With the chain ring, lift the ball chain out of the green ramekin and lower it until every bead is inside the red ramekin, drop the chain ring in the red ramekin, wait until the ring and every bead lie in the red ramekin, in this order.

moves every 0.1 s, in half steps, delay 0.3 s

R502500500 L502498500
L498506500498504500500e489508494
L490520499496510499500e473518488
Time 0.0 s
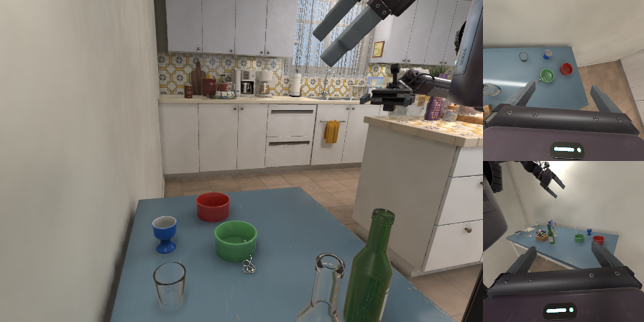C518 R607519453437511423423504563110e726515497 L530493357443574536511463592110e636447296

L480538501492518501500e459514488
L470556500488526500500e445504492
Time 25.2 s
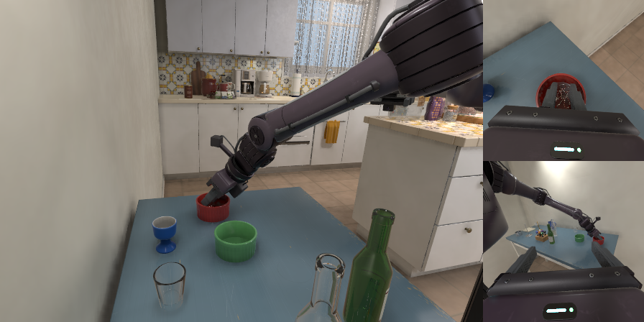C518 R607519453437511423423504563110e727514497 L481584410444577532550500587024e556494331

L530404484500500500540e515458462
L535406481500500500540
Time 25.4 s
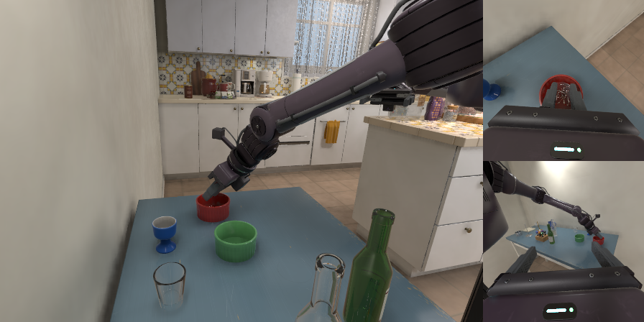C518 R607519453437511423423504563110e727514497 L482580409444577532550500587024e557492329

L537410479500500500540
L533430480500500500540
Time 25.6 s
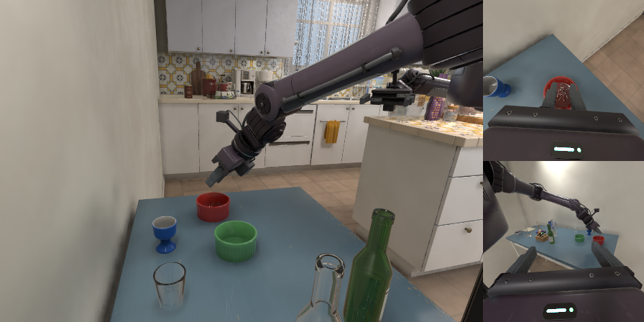C518 R607519453437511423423504563110e727514497 L484570408444576532550500587024e558487324

L524454487500500500532
L515474494
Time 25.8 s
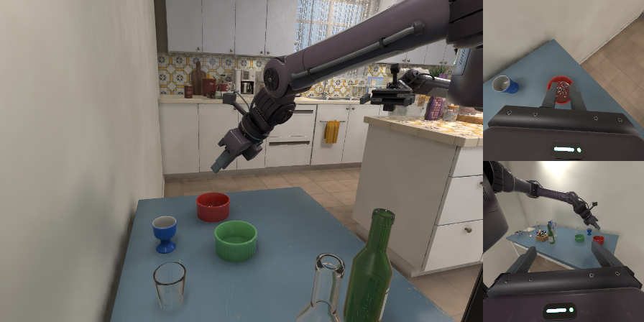C518 R607519453437511423423504563110e727515497 L489557405444576532550500587027e561482319

hold
hold
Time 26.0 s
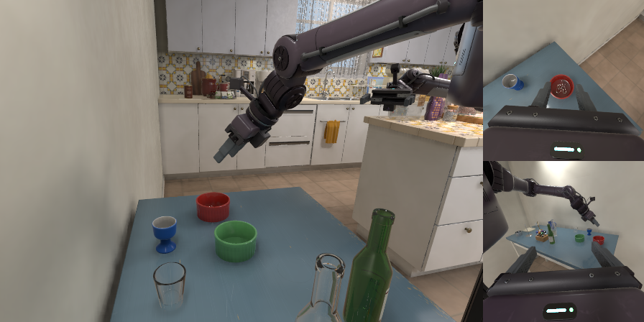C518 R607519453437511423423504563110e726515497 L491551404444576532550500587048e564479315

hold
L502498498
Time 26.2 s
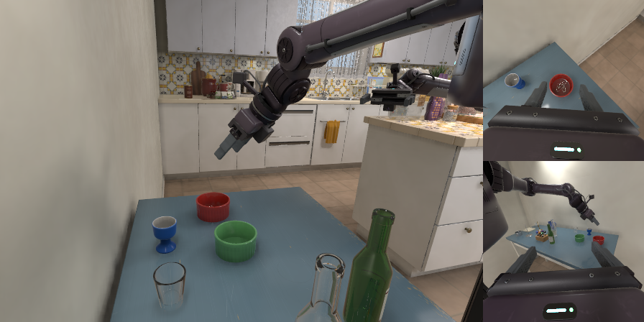C518 R607519453437511423423504563110e726515497 L493548403444576532550500587064e565478314

hold
hold
hold
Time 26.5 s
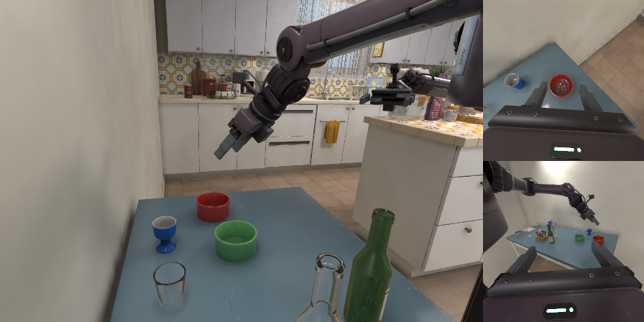C518 R607519453437511423423504563110e726515497 L493548403444576532550500587064e565478314

hold
hold
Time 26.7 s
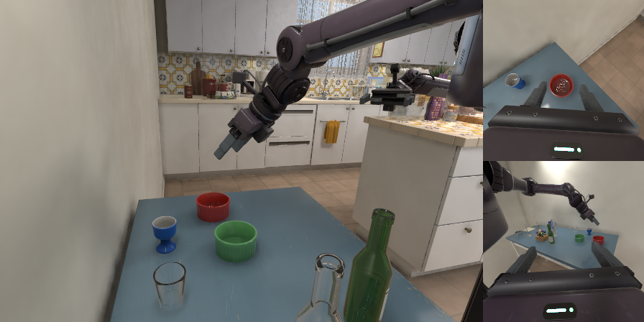C518 R607519453437511423423504563110e726515497 L493548403444576532550500587066e565478314

hold
hold
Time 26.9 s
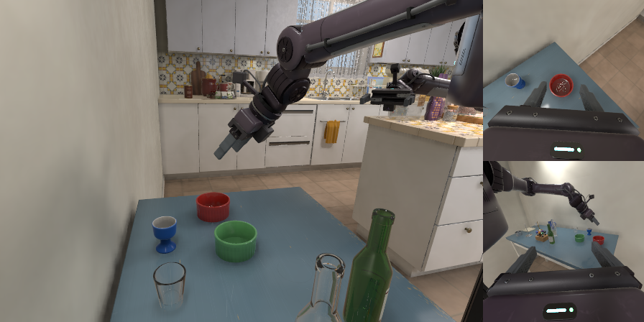C518 R607519453437511423423504563110e726515497 L493548403444576532550500587066e565478314

hold
hold
